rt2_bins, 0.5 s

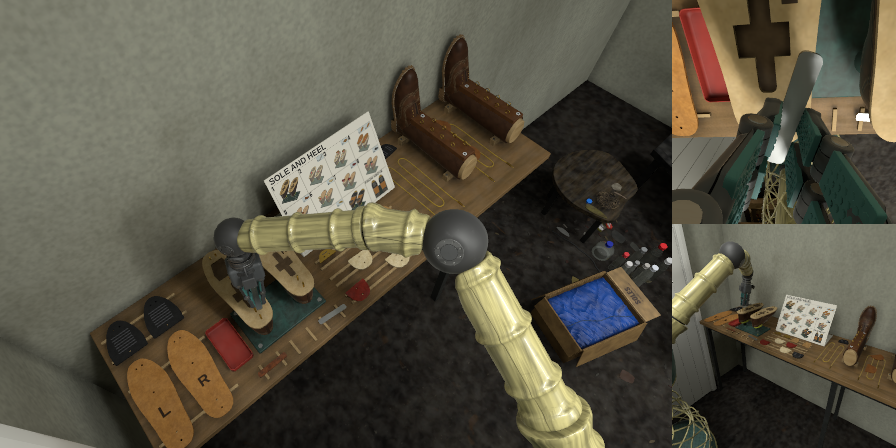R 796 110 216, -17 5 -98, -24 -97 -1, 15. Base. Camera 267 175 1299, 46 -28 -84, -55 -83 -3

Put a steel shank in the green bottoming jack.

0 160 146 105 128 129 189 228 128 128 128
